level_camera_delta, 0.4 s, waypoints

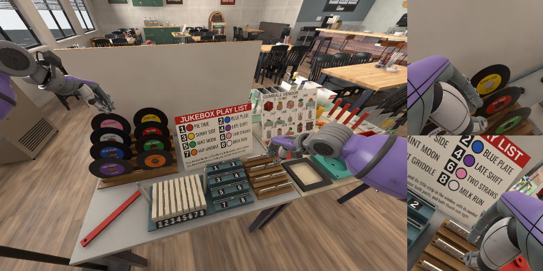R 282 437 345, 0 100 0, -25 0 97, 14, tips 15 32 125, 21 61 125, 4 61 126, -12 62 122. L -339 255 421, 41 91 -3, 12 -9 -99, 15, tips 15 -32 124, 21 -62 125, 4 -62 125, -12 -62 122. Base. Head 6 42. Camera 639, 0 67 74, 100 0 0

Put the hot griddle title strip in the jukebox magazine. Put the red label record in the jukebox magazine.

R500500500500500500499t500500500i500500500m500500500r500500500 L552534591505488511501t499501500i500500499m500499499 B500500500 E500500
